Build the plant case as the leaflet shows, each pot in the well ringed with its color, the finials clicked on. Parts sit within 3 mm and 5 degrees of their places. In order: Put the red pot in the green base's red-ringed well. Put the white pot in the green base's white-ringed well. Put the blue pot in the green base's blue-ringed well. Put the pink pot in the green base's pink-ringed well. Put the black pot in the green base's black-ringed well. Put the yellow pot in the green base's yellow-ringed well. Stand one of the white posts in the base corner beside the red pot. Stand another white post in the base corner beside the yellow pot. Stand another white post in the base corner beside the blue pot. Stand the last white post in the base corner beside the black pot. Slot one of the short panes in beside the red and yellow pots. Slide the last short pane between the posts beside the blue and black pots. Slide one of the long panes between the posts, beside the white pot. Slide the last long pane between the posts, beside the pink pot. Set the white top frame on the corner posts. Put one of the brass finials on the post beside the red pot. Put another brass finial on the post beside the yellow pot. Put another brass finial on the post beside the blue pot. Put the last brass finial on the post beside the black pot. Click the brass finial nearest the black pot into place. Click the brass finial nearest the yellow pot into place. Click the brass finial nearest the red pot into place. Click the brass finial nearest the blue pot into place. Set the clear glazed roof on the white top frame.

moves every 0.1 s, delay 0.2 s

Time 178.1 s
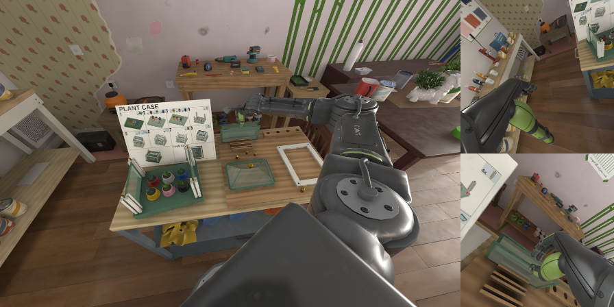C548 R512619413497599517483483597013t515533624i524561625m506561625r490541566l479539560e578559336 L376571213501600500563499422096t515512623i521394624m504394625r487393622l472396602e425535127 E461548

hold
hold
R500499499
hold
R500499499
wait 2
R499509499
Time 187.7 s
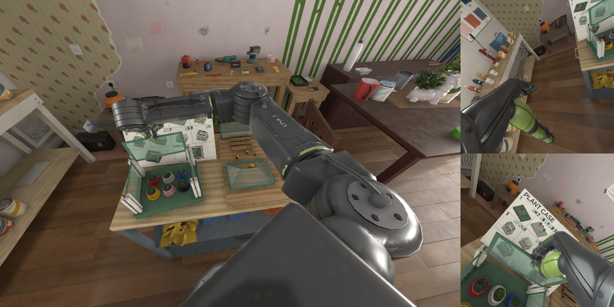C548 R425597358495599514470485594000t515541624i524553625m506553625r490543556l478542551e511553342 L376571213501600500563499422096t515512623i521394624m504394625r487393622l472396602e425534127 E461548

hold
R502513500
R502528500
R501537500
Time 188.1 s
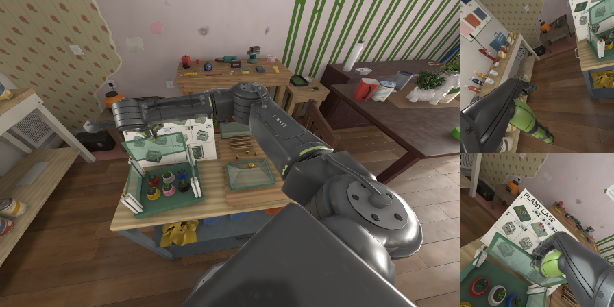C548 R425598358495599514470485594000t515541624i524553625m506553625r490543556l478542551e512553342 L376571213501600500563499422096t515512623i521394624m504394625r487393622l472396602e426534127 E461548

R501539499
R502535499e497517497
R502528500t508550462e498511498 Le498503500
R501517500
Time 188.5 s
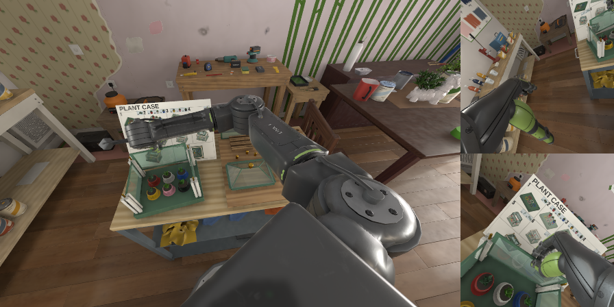C548 R425615358496599513470486594000t515541624i524553625m506553625r490543556l478542551e511562341 L376572213501600500563499422096t515512623i521394624m504394625r487393622l472396602e426534127 E461548

R501509499
hold
hold
hold
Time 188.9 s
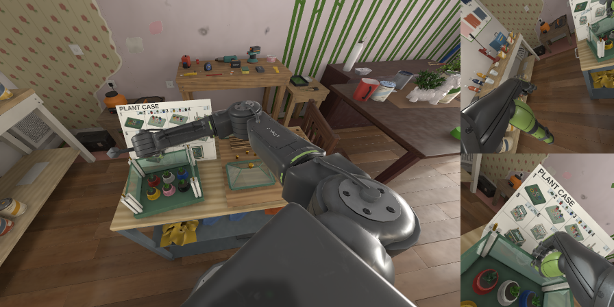C548 R425622358495599514470485594000t515541624i524553625m506553625r490543556l478542551e511565341 L376571213501600500563499422096t515512623i521394624m504394625r487393622l472396602e425535127 E461548

R502500500t505541474i494478488m498478486
Rt501515494i498492497m499492496
Rt500499500i500501500m500501500
Rt500497500i500503500m500503500
Rt500496500i500505500m500505500
Rt500491500i500510500m500509500r500499504l500499504
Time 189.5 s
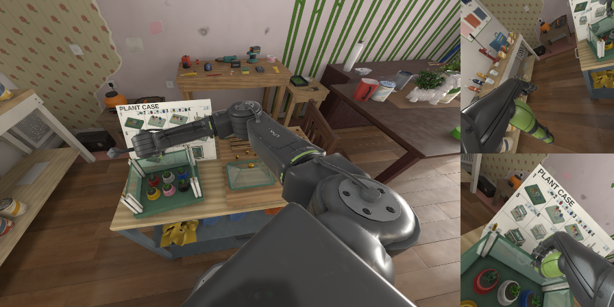C548 R425622358495599514470485594000t515539624i524555625m506555626r490543556l478542551e511565341 L376572213501600500563499422096t515512623i521394624m504394625r487393622l472396602e425535127 E461548

Rm500507500l500499503
Rt500495500i500503500m500503500r500498507l501498506
R501496500t500499500r500499504l500500503
R502485501t500501500r500500502l500500503
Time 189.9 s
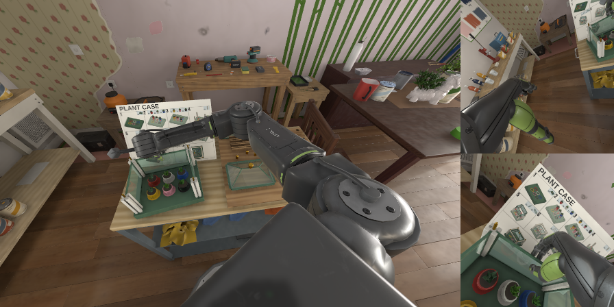C548 R425622358496599514470486594017t515531624i524564625m506563625r490542559l478541554e511565341 L376572213501600500563499422096t515512623i521394624m504394625r487393622l472396602e425535127 E461548

R505474502500501501500r500500502l500500502
R516467509500501502500r500499503
R530467517500501503500r500499503l501499502e534483512
R542475522499501504500t500507498i499497499m500496498r500500501e545488512
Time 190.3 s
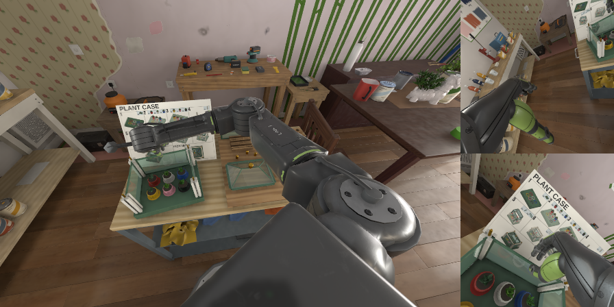C548 R426615358495599514470485594016t515531624i524562625m506562625r490541563l478540558e512563342 L376572213501600500563499422096t515512623i521394624m504394625r487393622l472396602e425535127 E461548

R548485523499502505500t500501500i499500500m500499500r500500501e552494509
R551493523499502506500t501510497i499496499m500495498r500500499l500500499e556497505 Le499501501
R552498521499502505500t502517494i499492498m500492497r500500497l500500497e557500501
R553502519498501505500t503523491i498488496m500489495l501500497e558502496
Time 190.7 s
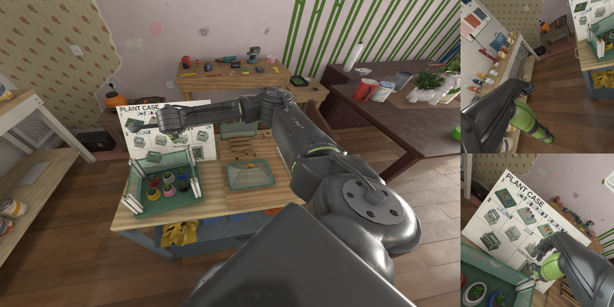C548 R444606368488598513474484595011t515535623i523561625m506560625r490540565l479539559e530559346 L376572213501600500563499422096t515512623i521394624m504394625r487393622l472396602e425535127 E461548

R552501520499501506500t499492503i501503501m500504502r500500502l500500502e558501491
R553506520499502505500r500500502l500500502e556501487
R552506521499502505500m500507503r500500502e550499484
R551508523499502505500r500500501l500500501e548499481
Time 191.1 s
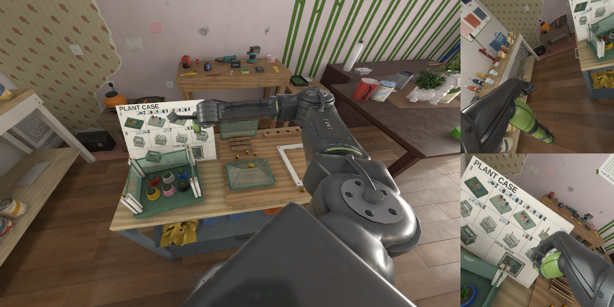C548 R466607377480597512477484596000t516543621i523557624m506556623r490540564l479539558e556559345 L376572213501600500563499422096t515512623i521394624m504394625r487393622l472396602e425535127 E461548

R548508526499502505500
R546509530499502505500t500499500
R544510533499502505500
R540510537499502505500
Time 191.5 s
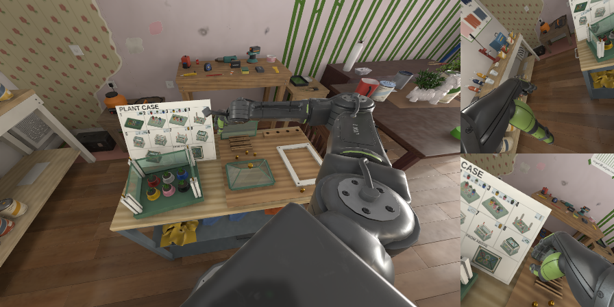C548 R487611388474596511481484597012t515533624i524561625m506560625r490540566l478539559e576558337 L376572213501600500563499422096t515512623i521394624m504394625r487393622l472396602e425535127 E461548

R535511540500502505500
R529511542500502505500
R524511541499501505500
R517509535500501504500
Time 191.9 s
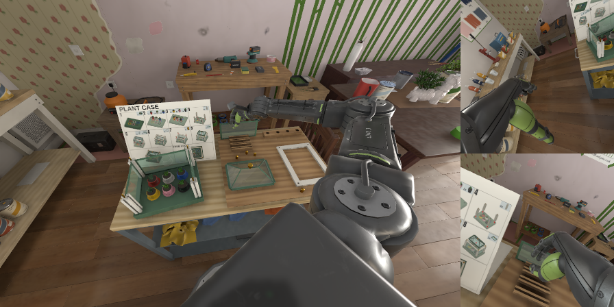C548 R504616405467594511485483597013t515533624i524561625m506560625r490540566l478539560e585558332 L376572213501600500563499422096t515512623i521394624m504394625r487393622l472396602e424535127 E461548

R512507529500501503500
R507505520500501502500
R504502513e493499504
R501501506e496498502
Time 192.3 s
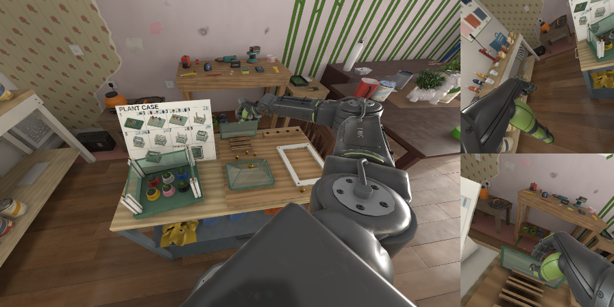C548 R511620420461592510487484598013t515533624i524561625m506560625r490540566l478539560e581560334 L376572213501600500563499422096t515512623i521394624m504394625r487393622l472396602e425535127 E461548

Re499499500
hold
hold
hold
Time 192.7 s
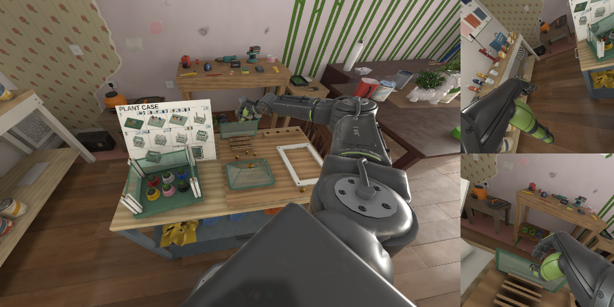C548 R511620422461592510488484598013t515533624i524561625m506560625r490540566l478539560e579560335 L376572213501600500563499422096t515512623i521394624m504394625r487393622l472396602e425535127 E461548

hold
hold
R499499499
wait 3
R500503503497500500500
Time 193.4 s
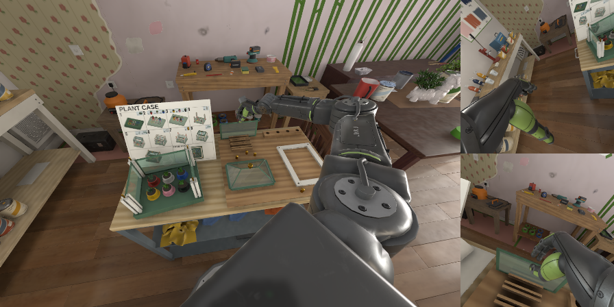C548 R511620422461592510488484598013t515533624i524561625m506560625r490540566l478539560e579560336 L376572213501600500563499422096t515512623i521394624m504394625r487393622l472396602e425535127 E461548

R499507506495500499500
R498510506495500499500
R499511504
R500512502499500500500
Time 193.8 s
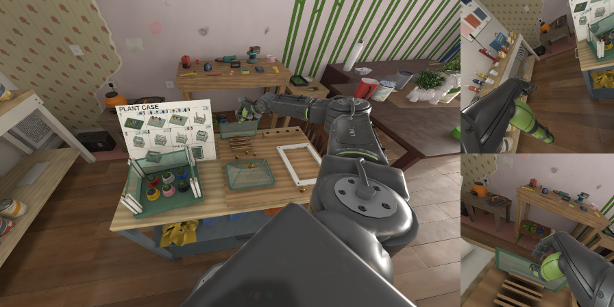C548 R511623424462592506487488599013t515533624i524561625m506560625r490540566l478539560e576561337 L376572213501600500563499422096t515512623i521394624m504394625r487393622l472396602e424535127 E461548

R501511500
R500506499
hold
hold
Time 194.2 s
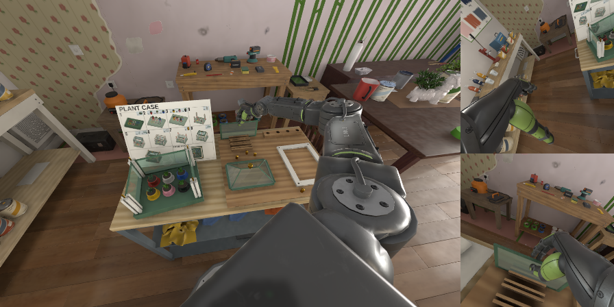C548 R511628424462592504487490599013t515533624i524561625m506560625r490540566l478539560e573563338 L376572213501600500563499422096t515512623i521394624m504394625r487393622l472396602e425535127 E461548

Rt500505500i500496500m500495500
hold
Rt500505500i500496500m500495500
Rt500505500i500495500m500495500
Rt500504500m500495500
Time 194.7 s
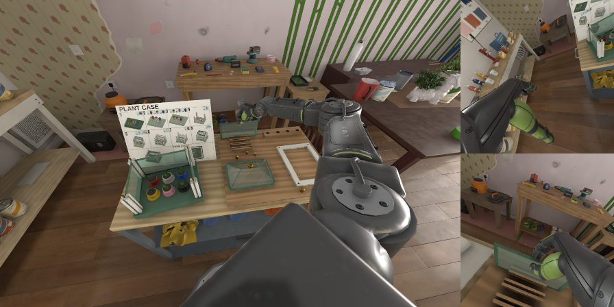C548 R510628424462592504487490599007t515536624i524558625m506557625r490540566l478539560e573563338 L376572213501600500563499422096t515512623i521394624m504394625r487393622l472396602e425535127 E461548

Rt500499500i500495500m500499500
Rt501512496i498495498m500495497
Rt504534482i496485493m499485490r500501498l501500498
Rt508550464i494477486m498476483r500500497
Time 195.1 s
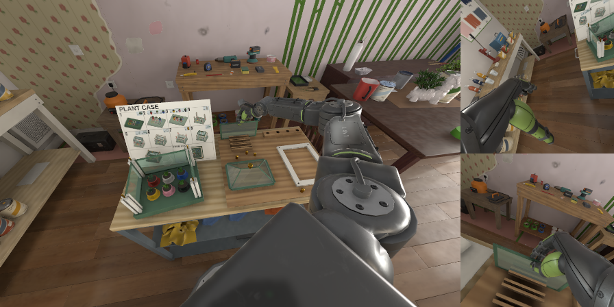C548 R510628424462592504487490599002t515538625i524555626m506554626r490540566l478539560e573563338 L376572213501600500563499422096t515512623i521394624m504394625r487393622l472396602e425535127 E461548

Rt510552459i494473484m498474481l501501497
Rt510550460m499473481r500500497
Rt510549461i494472483r500500497l501500498
Rr500500497l500500498
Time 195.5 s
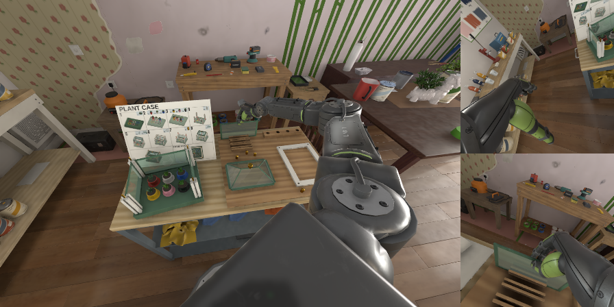C548 R511628424462592504487490599000t515542623i523554625m505553625r490540563l479539557e573563338 L376572213501600500563499422096t515512623i521394624m504394625r487393622l472396602e425535127 E461548

Rr500500497l500500498
hold
R500497499r500501497l500501498
R500487499
R500476499
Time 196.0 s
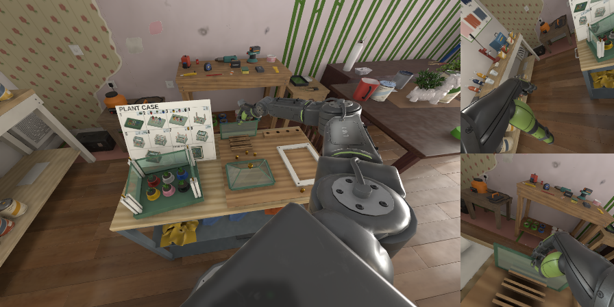C548 R510628424462592504487490599000t515542623i523554625m506553625r490540559l479540554e573563338 L376572213501600500563499422096t515512623i521394624m504394625r487393622l472396602e425535127 E461548

R501469497t509549462r499501498l500501498
R502465492
R506464479499499500500
R508464466r500502499
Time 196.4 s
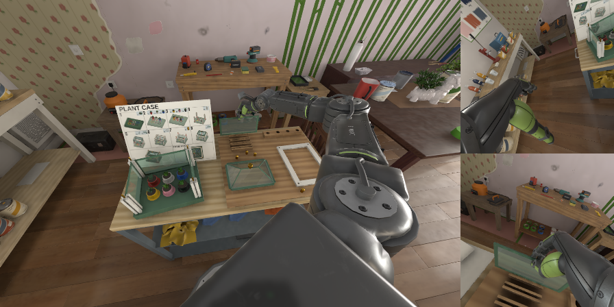C548 R511618424462592504488490599000t515542623i523554625m506553625r490541557l478541552e576560337 L376572213501600500563499422096t515512623i521394624m504394625r487393622l472396602e425535126 E461548

R509468457500499500500
R506474452499498500500
R500479449
R493482449499498500500
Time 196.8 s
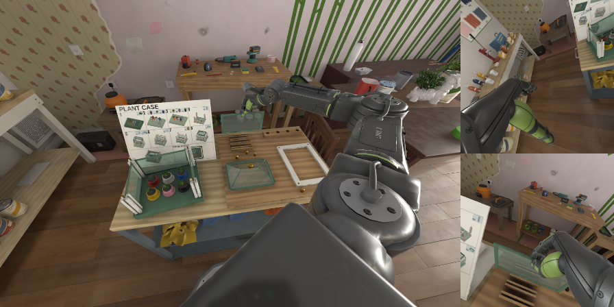C548 R514604409462592504486490599000t515542623i523554625m506553625r490543556l478542551e588555330 L376572213501600500563499422096t515512623i521394624m504394625r487393622l472396602e424535127 E461548

R485485451499498500500
R478487453499498500500
R471488456499498500500
R466489460498498500500
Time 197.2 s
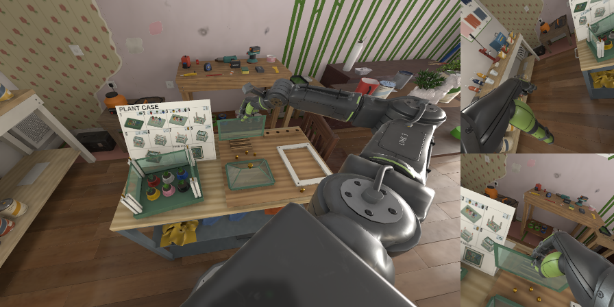C548 R510597388462592502484491598000t515542623i523554625m506553625r490543556l478542551e597553321 L376572213501600500563499422096t515512623i521394624m504394625r487393622l472396602e424535127 E461548

R461490464498498500500
R457491468499498499500e475499523 Le500501500
R455492471499498500500e469497527
R455492473499498500500e463496527
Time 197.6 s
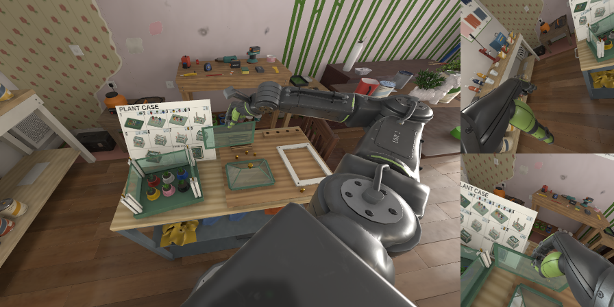C548 R495592370462592500482493598000t515542623i523554625m506553625r490543556l478542551e594553325 L376572213501600500563499422096t515512623i521394624m504394625r487393622l472396602e424535127 E461548

R454494474499498500500e457497528
R453494475499498500500e453497526
R454494474499498500500e451496523
R455495474e447494519
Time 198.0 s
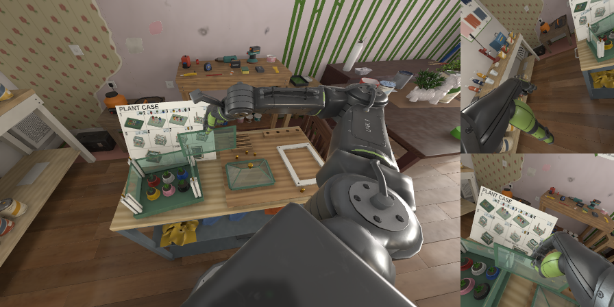C548 R475589358462593498479493598000t515542623i523554625m506553625r490543556l478542551e578552336 L376572213501600500563499422096t515512623i521394624m504394625r487393622l472396602e425535127 E461548

R456495472500498500500
R458496469t508549463i494472483
R461496466500499500500
R464497463499498500500e449494503
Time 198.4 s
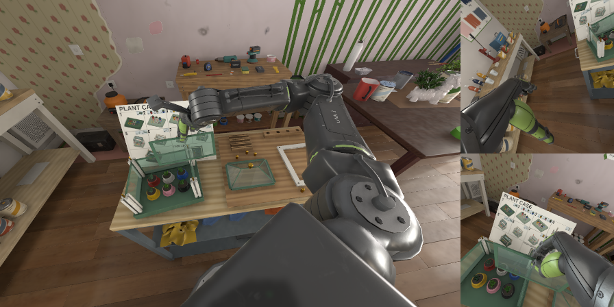C548 R455587346463593497477494597000t515542623i523554625m506553625r490543556l478542551e556549345 L376571213501600500563499422096t515512623i521394624m504394625r487393622l472396602e425535127 E461548

R472499461
R480500462500499500500
R487500466
R493500472500499501500
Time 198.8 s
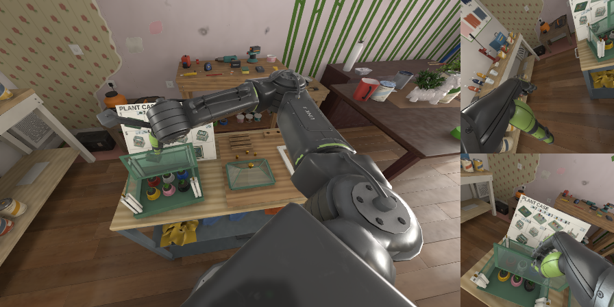C548 R441587330463593495475495597000t515542623i523554625m506553625r490543556l478542551e534548347 L376571213501600500563499422096t515512623i521394624m504394625r487393622l472396602e425535127 E461548

R498500480
R500500487499499500500
R501500494
hold
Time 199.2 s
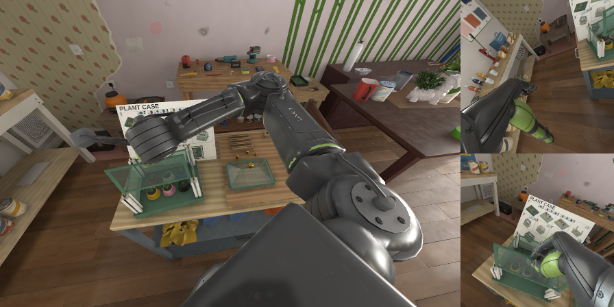C548 R437587319462593495474495596000t515542623i523554625m506553625r490543556l478542551e522548345 L376571213501600500563499422096t515512623i521394624m504394625r487393622l472396602e425535127 E461548

hold
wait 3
R502499501
hold
R502499500
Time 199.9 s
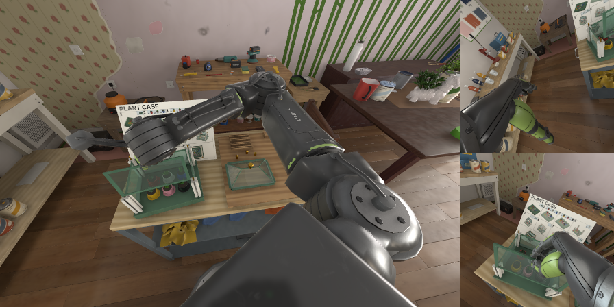C548 R437588318463593494473495596000t515542623i523554625m506553625r490543556l478542551e521548345 L376571213501600500563499422096t515512623i521394624m504394625r487393622l472396602e425535127 E461548

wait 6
Rt508548464
R502498500501500500500
R501497499504500500500
R500496498506500499500e489491496
R500495497506500499500
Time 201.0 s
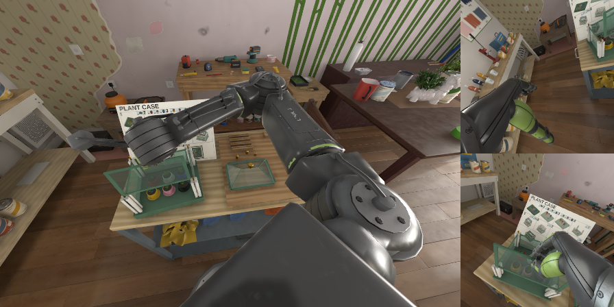C548 R437587318463593495473494596000t515542623i523554625m506553625r490543556l478542551e521548345 L376571213501600500563499422096t515512623i521394624m504394625r487393622l472396602e425535127 E461548

R500495498506500500500
R500496498506500500500
R500497498505500499500
R501501499504501500500
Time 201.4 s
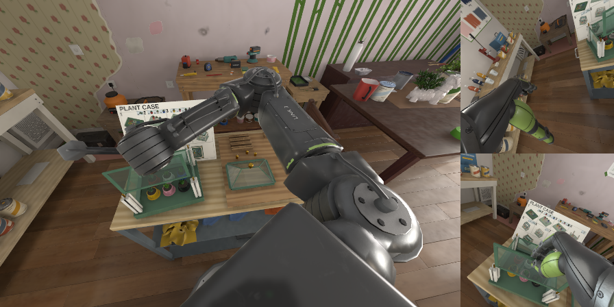C548 R437586317464593504473485595000t515542623i523554625m506553625r490543556l478542551e518545344 L376572213501600500563499422096t515512623i521394624m504394625r487393622l472396602e425535127 E461548

R501507500
R501514500501500500500
R501515500
R502512500
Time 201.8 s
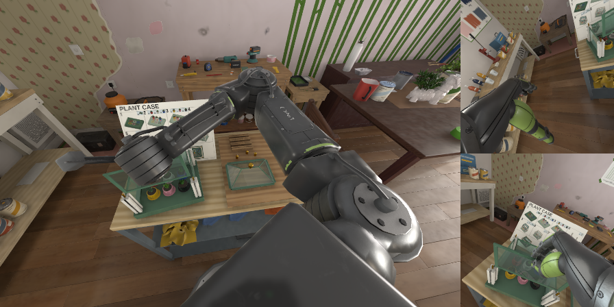C548 R436588317464593509474481595000t515542623i523554625m506553625r490543556l478542551e515545343 L376572213501600500563499422096t515512623i521394624m504394625r487393622l472396602e425535127 E461548

R501507500
R499505499
R499505499
R502506500499500501500
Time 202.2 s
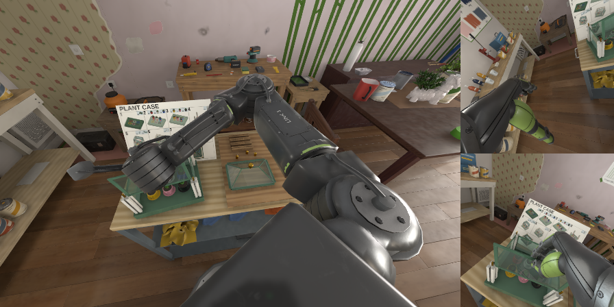C548 R436593317464593509474481595000t515542623i523554625m506553625r490543556l478542551e514549343 L376572213501600500563499422096t515512623i521394624m504394625r487393622l472396602e425535127 E461548

R505506501499500503500
R507505502499500505500e509505503
R507504501499500504500e510502504
R505501500499500502500
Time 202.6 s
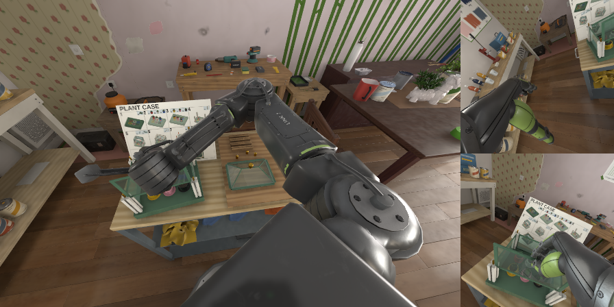C548 R437596317462592508474481595000t515542623i523554625m506553625r490543556l478542551e515551343 L376572213501600500563499422096t515512623i521394624m504394625r487393622l472396602e425535127 E461548

hold
hold
hold
R501513501
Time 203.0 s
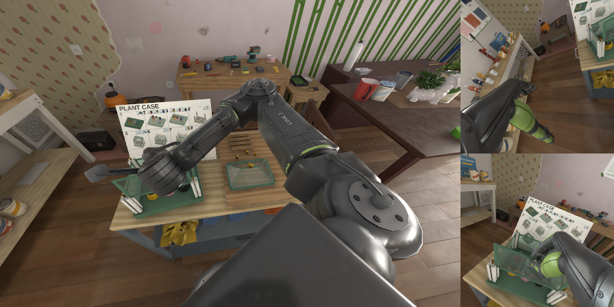C548 R437597317459591507475481595000t515542623i523554625m506553625r490543556l478542551e517552344 L376571213501600500563499422096t515512623i521394624m504394625r487393622l472396602e425535127 E461548

R501528501t507548465m498473480
R502537500e497521498
R502539500e497522497
R502535499e498519498
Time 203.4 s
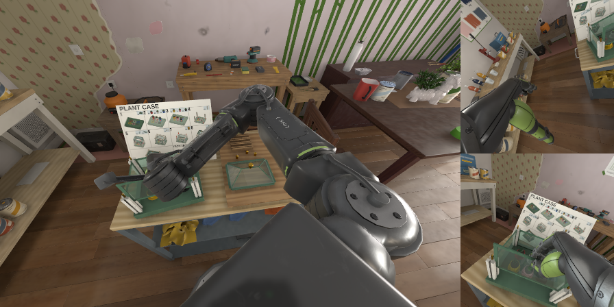C548 R437605318459591507475481595000t515542623i523554625m506553625r490543556l478542551e517556344 L376571213501600500563499422096t515512623i521394624m504394625r487393622l472396602e425535127 E461548

R502529499
R501517500
R501508500
R502502500
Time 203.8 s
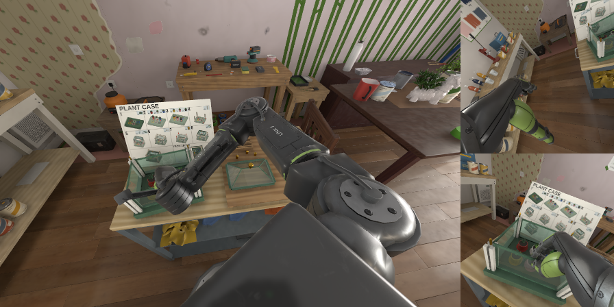C548 R438620317459591507475481595000t515542623i523554625m506553625r490543556l478542551e516564343 L376571213501600500563499422096t515512623i521394624m504394625r487393622l472396602e425535127 E461548

R502500500
hold
R501499500
Rt504539477i495478488m499478486
Rt501515494i498492497m500492496
Rt500499500i500501500m500501500
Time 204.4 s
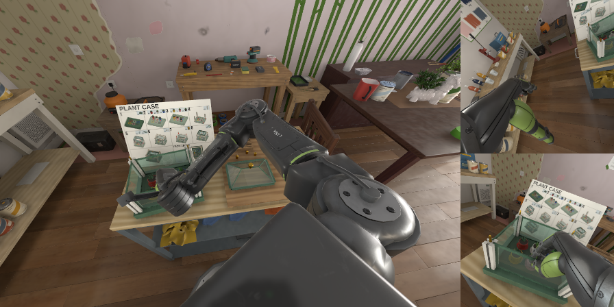C548 R438621317459591507475481595000t515542623i523554625m506553625r490543556l478542551e516566343 L376571213501600500563499422096t515512623i521394624m504394625r487393622l472396602e425535127 E461548

Rt500497499i500503500m500503500
Rt500496499i500505500m499505500
Rt500491500i500509500m500509500r500498504l501498502
Rm500507500r500499504l501498505
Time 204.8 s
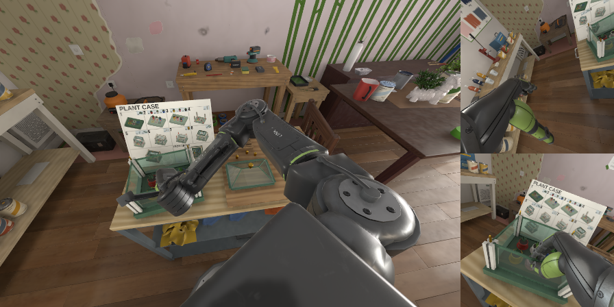C548 R437621317459591507475481595002t515539624i523556625m506555625r490543556l478542551e516566343 L376571213501600500563499422096t515512623i521394624m504394625r487393622l472396602e425535127 E461548

Rt500495501i500503500m501503500r500498507l500499504
R501497500t500500501i500499500l500499503
R502487501r500500504
R504476505500501500500t500494500i500506500m500507500r500500502l500500502e504485503
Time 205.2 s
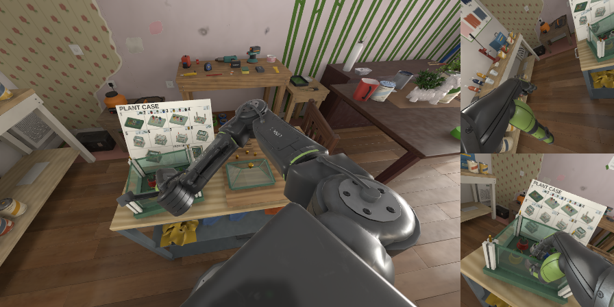C548 R437621317459591507475481595018t515531624i523564625m506563625r490541560l479540555e516566343 L376571213501600500563499422096t515512623i521394624m504394625r487393622l472396602e425535127 E461548

R512472519498506499500t500488500i500512500m500512500r500500502l500500502e515481506
R520475534497512498500e525481508
R526484542496515498500r500500502l501500502e531487507
R529493545496516498500e533494505
